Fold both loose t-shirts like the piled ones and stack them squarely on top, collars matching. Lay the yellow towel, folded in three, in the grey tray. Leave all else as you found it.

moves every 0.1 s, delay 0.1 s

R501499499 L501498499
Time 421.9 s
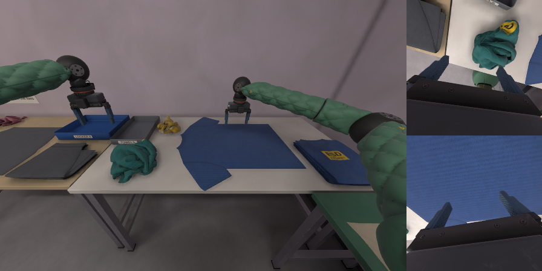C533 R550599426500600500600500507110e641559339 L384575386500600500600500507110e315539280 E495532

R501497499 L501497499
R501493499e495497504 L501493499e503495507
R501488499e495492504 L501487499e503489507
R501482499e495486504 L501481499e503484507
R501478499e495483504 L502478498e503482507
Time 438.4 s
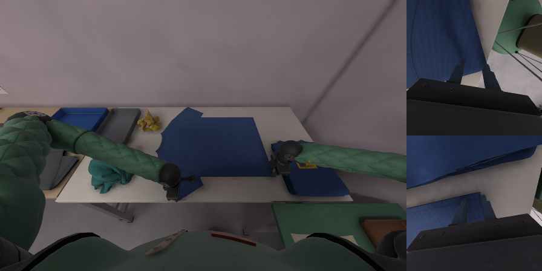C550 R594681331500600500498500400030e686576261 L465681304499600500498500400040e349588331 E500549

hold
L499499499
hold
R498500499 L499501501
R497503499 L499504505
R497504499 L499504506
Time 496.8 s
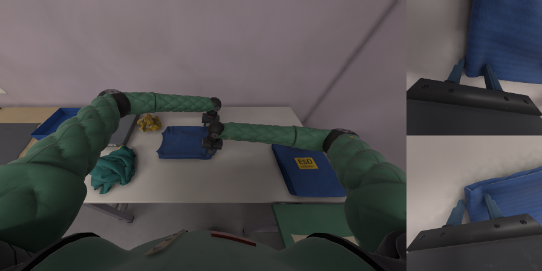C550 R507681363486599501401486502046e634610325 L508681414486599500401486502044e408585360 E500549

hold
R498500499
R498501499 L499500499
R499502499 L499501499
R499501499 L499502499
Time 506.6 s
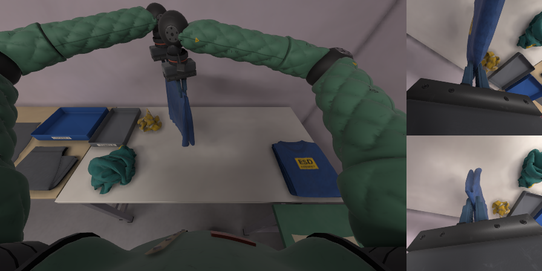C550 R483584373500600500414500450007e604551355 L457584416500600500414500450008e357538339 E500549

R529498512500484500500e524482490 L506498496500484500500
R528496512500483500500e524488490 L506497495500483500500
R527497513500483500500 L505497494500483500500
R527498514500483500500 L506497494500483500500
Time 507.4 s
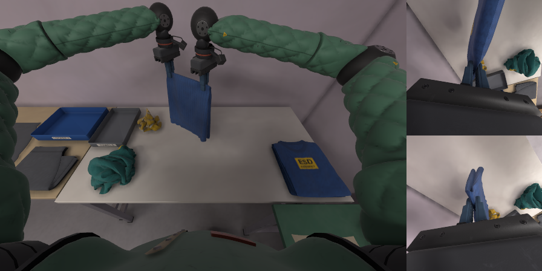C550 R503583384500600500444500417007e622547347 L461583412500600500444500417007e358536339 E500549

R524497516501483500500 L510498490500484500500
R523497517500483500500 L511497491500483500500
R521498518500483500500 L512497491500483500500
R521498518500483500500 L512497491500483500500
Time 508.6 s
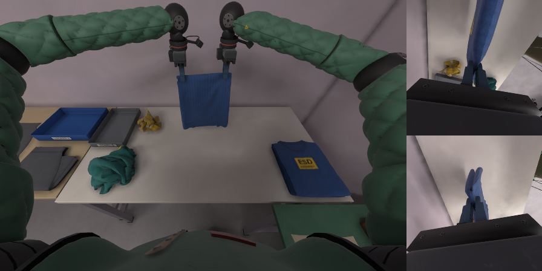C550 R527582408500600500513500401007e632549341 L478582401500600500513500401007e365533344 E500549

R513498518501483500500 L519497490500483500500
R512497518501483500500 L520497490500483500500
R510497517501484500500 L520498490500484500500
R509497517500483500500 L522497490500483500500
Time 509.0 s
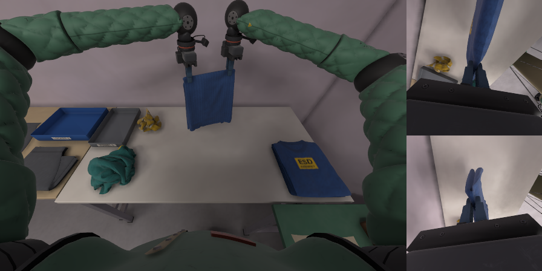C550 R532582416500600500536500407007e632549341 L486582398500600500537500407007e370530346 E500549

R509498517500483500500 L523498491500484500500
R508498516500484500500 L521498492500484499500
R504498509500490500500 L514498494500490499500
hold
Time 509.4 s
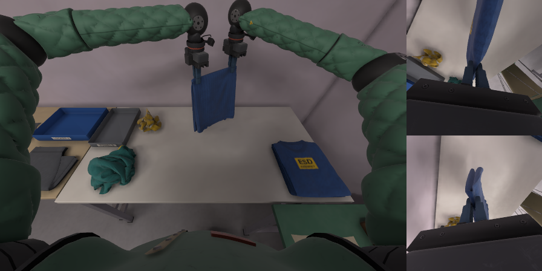C550 R536582422500600500555500416007e630549341 L494582395500600500555500416007e375529349 E500549

hold
hold
R499498499
hold
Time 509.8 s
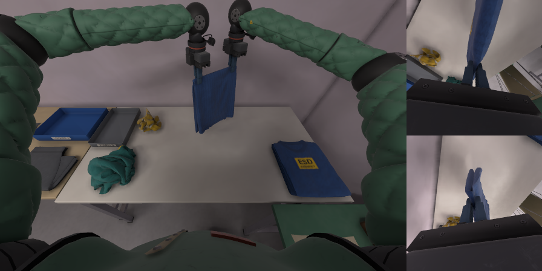C550 R536581422500600500555500416007e631549341 L494582395500600500555499416007e376529349 E500549

R499499500
R497499500
hold
hold
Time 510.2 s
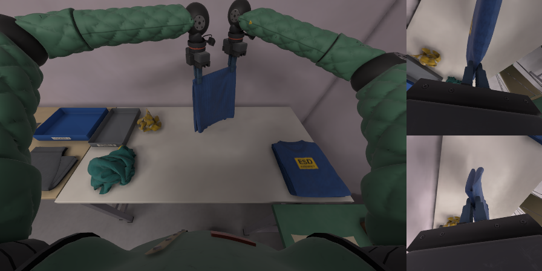C550 R535582423500600500555500416007e630549342 L494582395500600499555499416007e376529349 E500549

hold
hold
hold
hold
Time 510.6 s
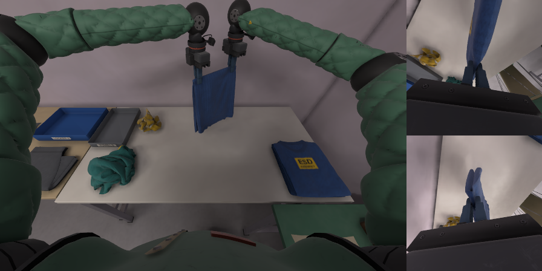C550 R535582423500600500555500416007e630549342 L494582395500600500555499416007e376529349 E500549

hold
B500500498
B500500490
B500500477
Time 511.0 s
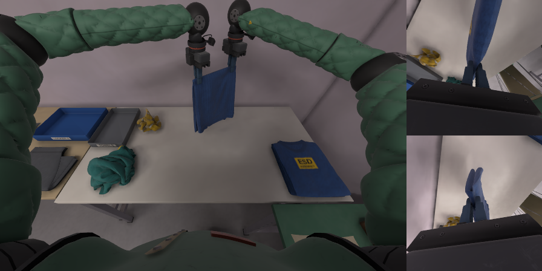C550 R535582423500600500555500416007e630549343 L494582395501600499555499416007e375529348 E500549

B500500464
R503498499 L503498498501499501500 B500500451
B500500440
B500500432
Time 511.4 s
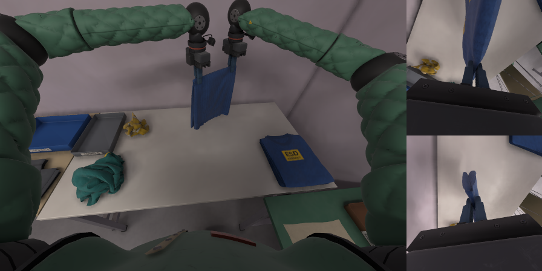C550 R535582423500600500555500416007e631549341 L494582394500600500555500417007e377529349 E500549

B500500426
B500500421
B500500421
B500500424
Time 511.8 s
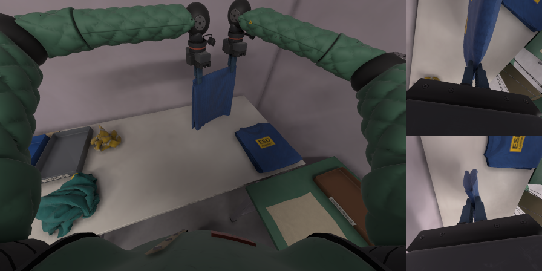C550 R535581422500600500555500416007e627549344 L494582394500600500555500417007e372529346 E500549

B500500431
B500500436
B500499448
L497499499500501499500 B500499458
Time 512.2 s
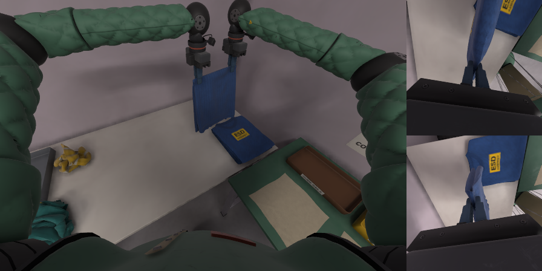C550 R535581423500600500555500417007e630549341 L494581394500600500555500417007e375529349 E500549

B500500473
B500500486
hold
hold
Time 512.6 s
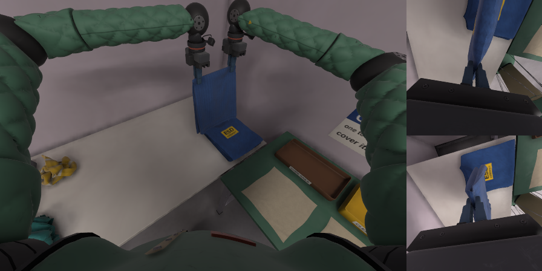C550 R534581423500600500555500417007e629549342 L493582395500600500555500416007e375529349 E500549

hold
hold
hold
hold
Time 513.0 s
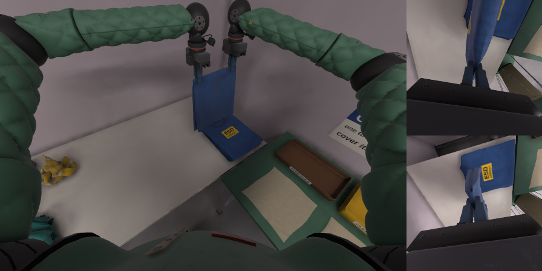C550 R535582423500600500555500417007e630549342 L494582395500600500555500416007e376529349 E500549

R499498498
L498499499
hold
hold
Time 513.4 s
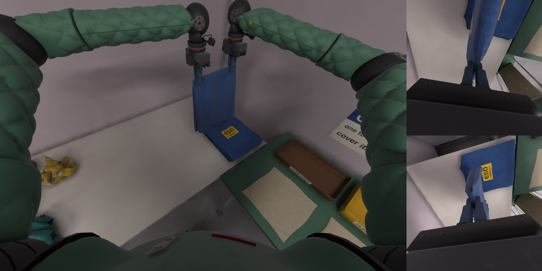C550 R535581423500600500555500417007e630549342 L494582395500600500555500416007e375530349 E500549

hold
L500498498
hold
hold
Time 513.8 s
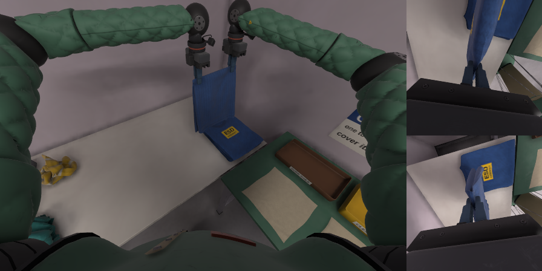C550 R535581423500600500555500417007e630549342 L494582395500600500555500416007e375530349 E500549

hold
hold
hold
hold
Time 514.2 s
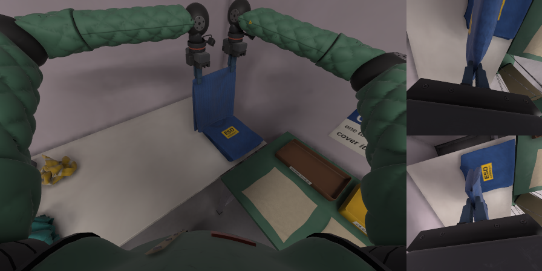C550 R535581423500600500555500417007e630549342 L494582395500600500555500416007e375530349 E500549

hold
hold
hold
R500498508 L500498508
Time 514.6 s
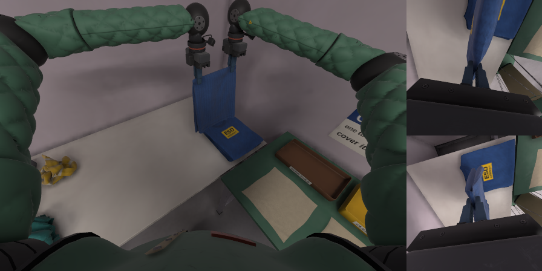C550 R535581423500600500555500417007e630549342 L494582395500600500555500416007e375529349 E500549

R502498518 L501498518
R502499523 L502499523
R502499523 L502499523
R502498521 L502498522
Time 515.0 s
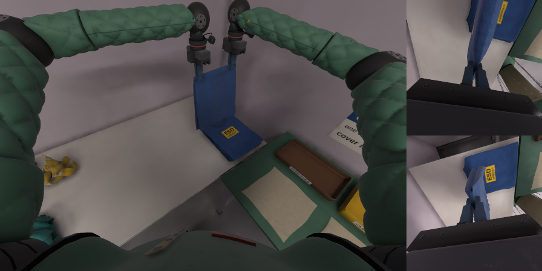C550 R536582433500600499555500417007e626549344 L495582405500600500555500416007e379531351 E500549

R503497521 L501498521e516503508
R502497521 L502498521
R502498521 L502497522
R502498521 L502498522
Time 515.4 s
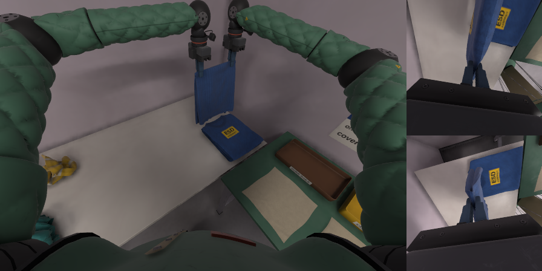C550 R538581442500600500555500417007e621548347 L496581414500600500555500416007e384530353 E500549

R502498522 L501498523
R501498522 L502499523
R502499521 L501499522e520504509
R499502518 L498502518
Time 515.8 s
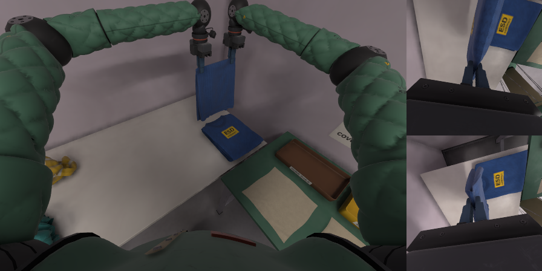C550 R539582450500600499555500417007e615547350 L497582423500600500555500416007e389531355 E500549

R496505515 L495505515
R493507514 L493508513
R492507514 L493508514
R493509514 L493508514
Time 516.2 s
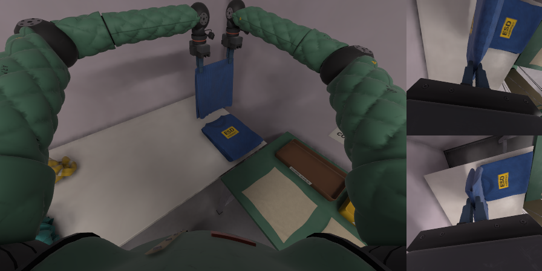C550 R537586458500600500555500417007e608548352 L495586431500600500555500416007e391533356 E500549

R494510512 L494509513500500501500
R498513504 L499512504
R503516496 L503516496
R506518491 L506519491e506513503
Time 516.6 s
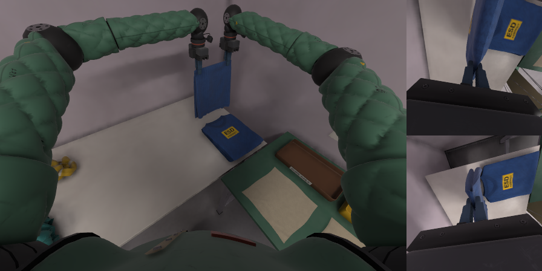C550 R537592460500600500555500417007e606551353 L495591432500600500555500416007e392537356 E500549

R506518490 L506518490
R506515488501500501500 L507515488501500500500
R507513487502500502500 L508513486502500501500
R509512486502501502500 L508513486503500501500
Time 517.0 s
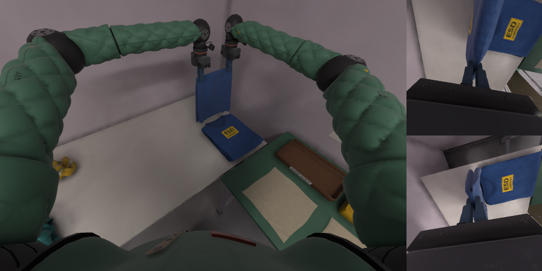C550 R539599456499600501555502417007e613555350 L497598428499600501555502416007e392539357 E500549

R509512485502501502500 L509512485502500501500
R509512485502500501500 L508512485502500502500
R508511485503500501500 L509511485502500502500
R509511485503500502500 L509512485502500501500
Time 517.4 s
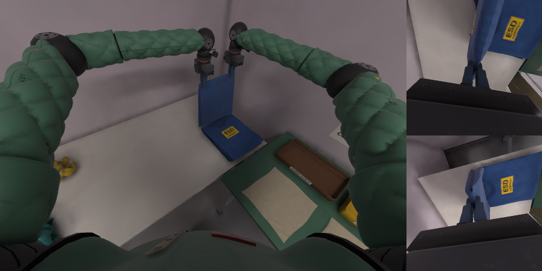C550 R543605449497600505555506417007e622559346 L501605422496600505555506417007e392541357 E500549

R509511485502500502500 L509512485502500501500e510505504
R508513485502500502500 L508512485503500502500e510505504
R508514485502501502500 L508512485503500502500e510506504
R508513485503501502500 L508514485503501502500e511512505
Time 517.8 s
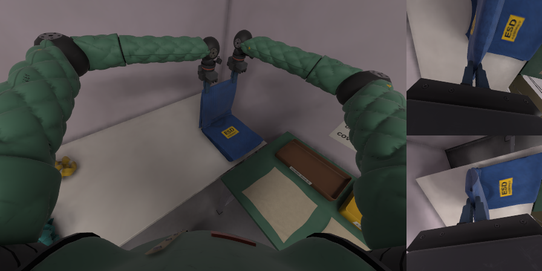C550 R547610444494600508555510417007e630563341 L505610417494599508555510417007e393541358 E500549

R508513486503500502500 L508514486e511512505
R508514485503500502500 L508514485502500501500e512509505
R509514485502500502500 L508514485503500502500e513508505
R509514485502500502500 L509514485503500502500
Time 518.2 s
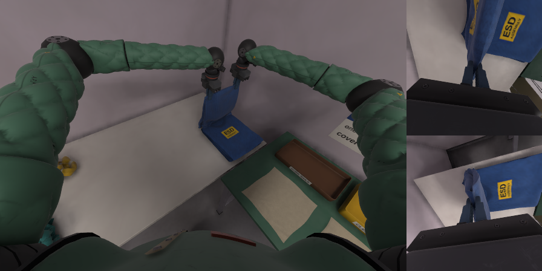C550 R551618438491599512554515417007e638567335 L509618410491599513554515417007e396543359 E500549

R508513485503500502500 L509514485503500502500
R508514485503500502500 L508515485503500502500
R507512486503500502500 L507513485503500502500
R505507491 L504507490
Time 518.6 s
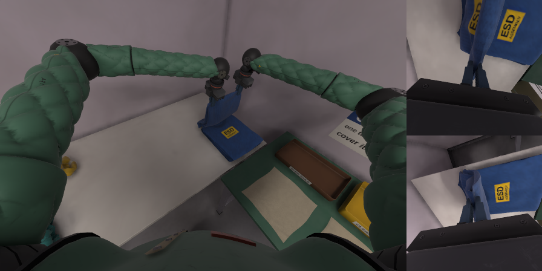C550 R554623433489598516554519418007e644571329 L512623406489598516554519418007e399545360 E500549

R501501496
R498498499
hold
hold
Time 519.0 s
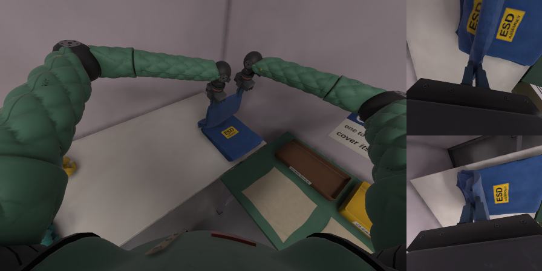C550 R554624432489598516554520418007e645571328 L512624405489598516554520418007e399546360 E500549

hold
R501497498
hold
hold
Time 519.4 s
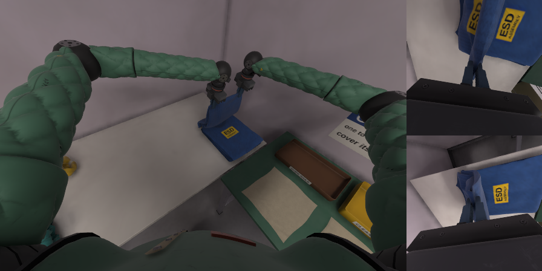C550 R555624432489598516554520418007e646571328 L513624405489598516554520418007e399546360 E500549

hold
R499498499
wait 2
R502499494501500501500 L503499494501500500500
R506500488503501502500 L507500488503500502500
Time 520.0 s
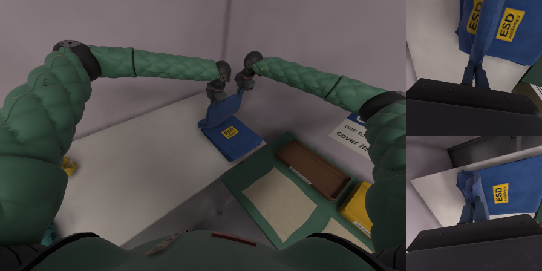C550 R555624431488598517554520418007e647571327 L513624404489598517554520418007e400546360 E500549

R510500483504501502500 L510501483504500503500
R510500482505500503500 L511500482505500503500e515499504
R510501482505500503500 L510501482504500502500e516499504
R509501483504500503500 L509501482504500502500
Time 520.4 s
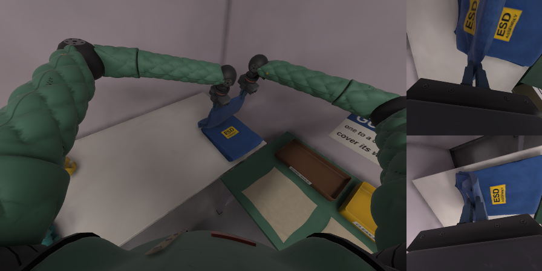C550 R559625426485596522553527419007e654573319 L517625398485596522553527420007e404543362 E500549

R508500483504500503500 L510501482504500503500
R509501483504500503500 L510501482504500503500
R510501483504500503500 L510501483504500503500
R511501482504500503500 L510501482504500503500
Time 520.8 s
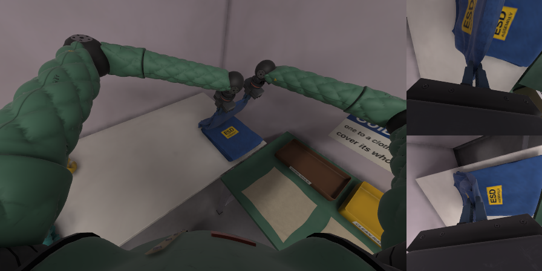C550 R564626418481594528552534421007e661574311 L522626391481594528552534421007e410543363 E500549

R507500486503500502500 L507500486503500502500
R503499492
hold
hold
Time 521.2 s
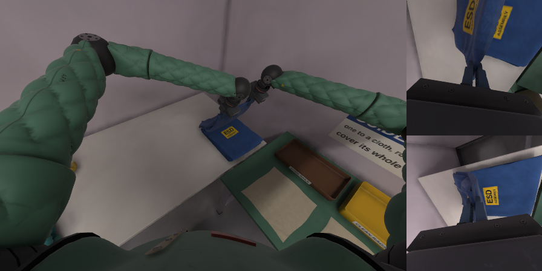C550 R565627415480593531551537422007e664574307 L523627388480593531551537422007e412542364 E500549

R498498500
hold
hold
L500498498501500500500
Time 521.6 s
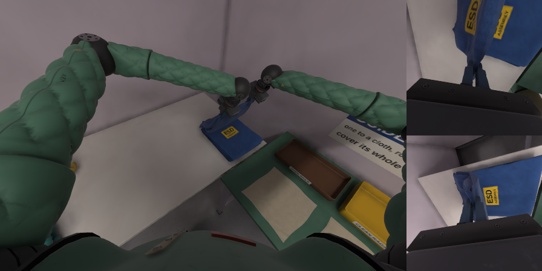C550 R566627415480593531551537422007e665574307 L524627387480593531551537422007e413542363 E500549

hold
hold
hold
hold
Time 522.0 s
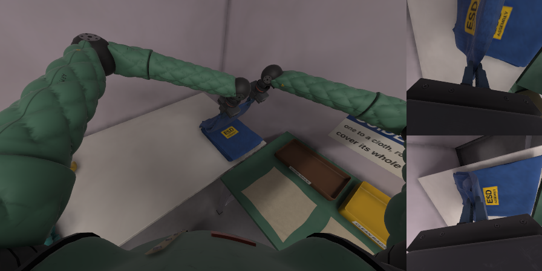C550 R565627415480593531551537422007e664574307 L524627388480593531551537423007e413542364 E500549

hold
hold
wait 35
R503502493502500501500 L503502493502500501500
R507505488504500502500 L507505488503500502500
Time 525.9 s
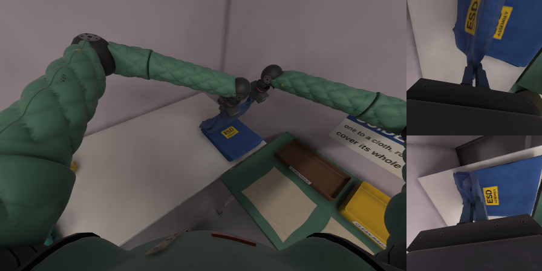C550 R566627414479593531551537423007e665575306 L524627387479593532551538423007e414542364 E500549

R510507485504500503500 L510507484504500503500e522505504
R509507485504500503500 L509507485504500503500e520502503
R508507485504500503500e509504485 L508508485503500502500
R507507486504500502500e508501487 L508507486503500502500
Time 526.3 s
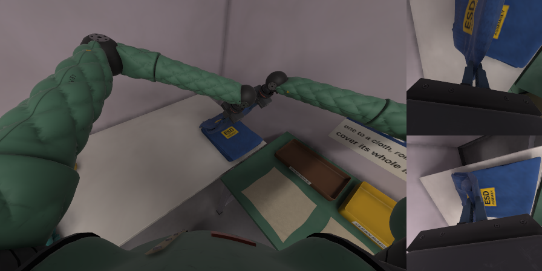C550 R569630409476590536550543425007e670576297 L528630382476590536550543425007e421542365 E500549

R507506486504500502500e508500486 L508506486504500502500
R508509485503500503500e508506484 L508509485504500502500
R509510486503500503500e508505484 L508511485504500502500
R508513487504500503500e507505485 L508513486503500503500
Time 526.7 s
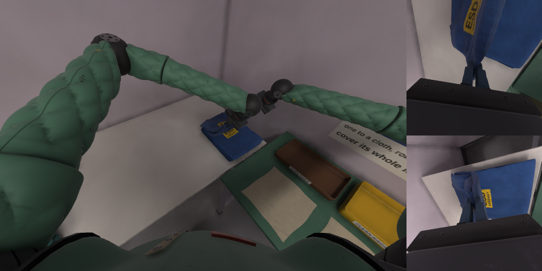C550 R573634404473588540548548427007e675576289 L531634376474588541548548427007e428544366 E500549

R507516487504500502500e506507486 L507515487503500503500
R506515487504500502500 L507515488504500502500
R507515487504500502500 L507516487504500502500
R507515487504500503500 L507515487503500502500
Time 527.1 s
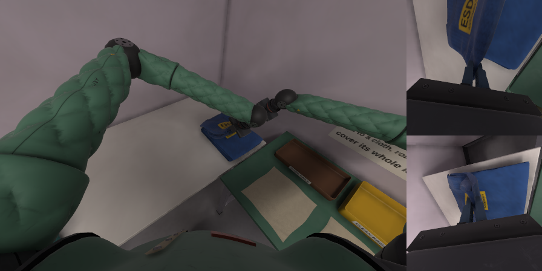C550 R576641399471585545547553429007e678577282 L535641371471584545547554430007e436547366 E500549

R507515487503500503500 L507515487503500502500
R507514487503500503500 L507515487504500502500
R507515487504500502500 L507515487504500503500
R507516487504500502500 L507516487504500503500
